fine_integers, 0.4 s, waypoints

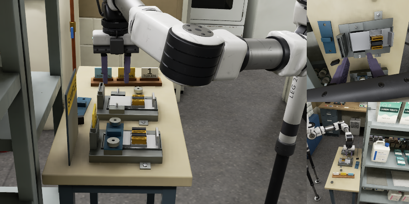R 614 -275 106, 0 4 -100, -97 22 1, 42. Base. Camera 892 637 511, -35 -83 -44, -93 37 5
61374,-27456,10590,-19375,24361,474,4233,0,0,0

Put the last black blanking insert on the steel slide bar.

70652,-25749,7590,-20841,22459,1261,4234,-1,44,0
